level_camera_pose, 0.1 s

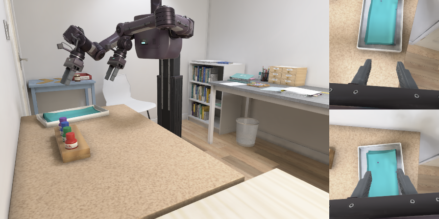R -478 159 1071, -38 87 -33, -66 0 75, 50. L -302 159 1226, -38 86 -33, -66 0 75, 50. Base. Camera 335, 0 27 96, 100 0 0
R380540518462587467434500575050 L425540557462586467434500575050 B500500500

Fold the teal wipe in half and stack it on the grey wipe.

done
